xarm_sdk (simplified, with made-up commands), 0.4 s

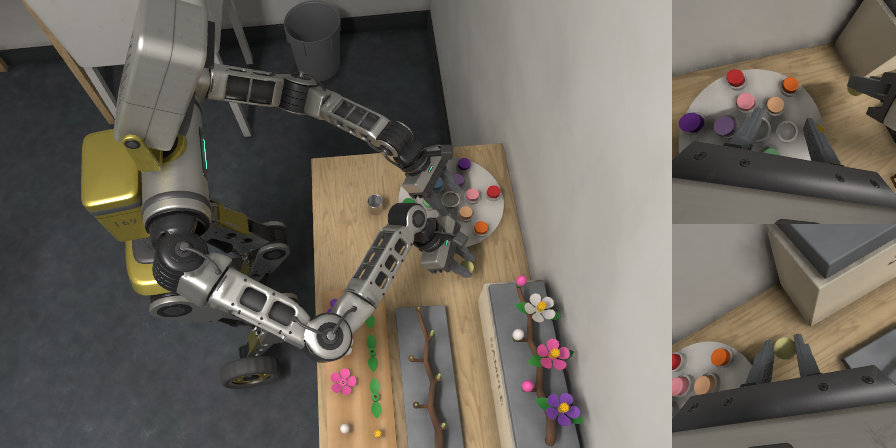R 604 -244 868, 59 -31 -75, -46 -89 0, 29. L 608 -83 878, 52 -42 -75, -64 -77 -1, 58. Base. Camera 327 -695 2066, 1 46 -89, 98 -18 -8
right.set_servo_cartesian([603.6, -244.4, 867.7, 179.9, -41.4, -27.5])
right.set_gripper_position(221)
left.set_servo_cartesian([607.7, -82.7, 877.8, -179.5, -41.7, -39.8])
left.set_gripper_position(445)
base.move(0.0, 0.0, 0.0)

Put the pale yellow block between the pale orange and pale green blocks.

right.set_servo_cartesian([601.2, -179.5, 879.4, 179.8, -41.5, -10.4])
right.set_gripper_position(183)
left.set_servo_cartesian([515.1, -51.6, 894.4, -180.0, -41.3, -38.6])
base.move(-0.2, 0.0, 0.0)
